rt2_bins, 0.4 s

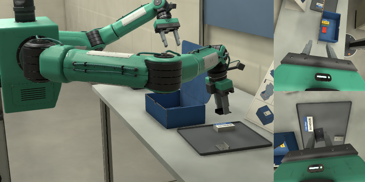R 707 -261 107, 19 2 -98, 9 -100 0, 31. L 706 222 280, 2 -61 -79, -100 -1 -2, 50. Base. Camera -36 -1608 602, 29 92 -27, 95 -30 -3

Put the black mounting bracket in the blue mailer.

0 81 180 140 129 128 124 255 128 128 128 128 128 128 139 128 128 128
